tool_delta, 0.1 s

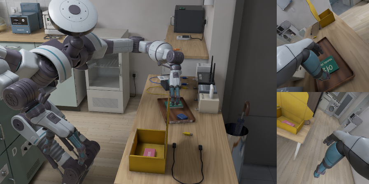R -259 607 817, 0 100 0, 95 0 -31, 119, tips 21 -14 152, 30 130 154, 6 130 155. L 206 760 1566, 0 100 0, -5 0 100, 88, tips 22 -4 153, 30 -112 155, 6 -112 154. Base. Camera 820, 0 42 91, 100 0 0

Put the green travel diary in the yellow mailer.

R500500500 L502504504501499497501t500499500i500500500m500500500 B500500500
